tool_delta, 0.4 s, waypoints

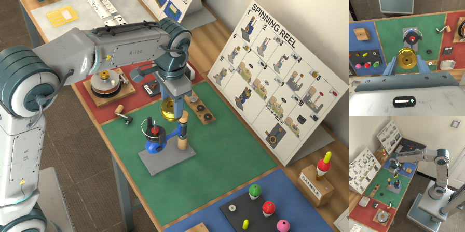R -6 917 783, 0 100 0, -50 0 87, 52. Base. Camera 1168, 0 78 63, 100 0 0

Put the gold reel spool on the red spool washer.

R537525516500501500490 B500500500
